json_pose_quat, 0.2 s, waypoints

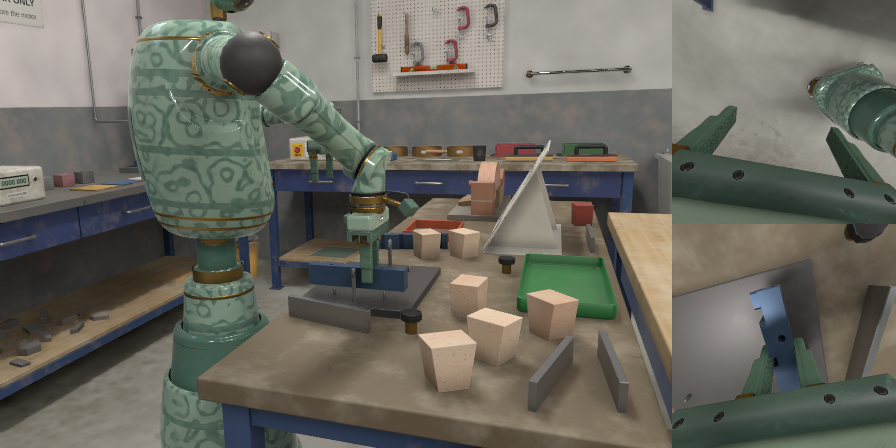R 295 -430 64, 1 0 -100, -52 -85 -1, 25. L 336 375 160, 0 -1 -100, -53 -85 0, 110. Base. Camera 53 -1455 368, 17 97 -19, 98 -18 -3
{"right": {"position": [0.295, -0.430, 0.064], "rotation": [0.002, -0.962, 0.273, -0.002], "gripper": 0.025}, "left": {"position": [0.336, 0.375, 0.160], "rotation": [0.002, 0.962, -0.273, 0.002], "gripper": 0.110}, "base": [0.000, 0.000, 0.000]}

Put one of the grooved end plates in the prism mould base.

{"right": {"position": [0.298, -0.427, 0.064], "rotation": [0.002, -0.964, 0.265, 0.008], "gripper": 0.000}, "left": {"position": [0.335, 0.376, 0.160], "rotation": [0.003, 0.962, -0.273, 0.002]}, "base": [0.000, 0.000, 0.001]}
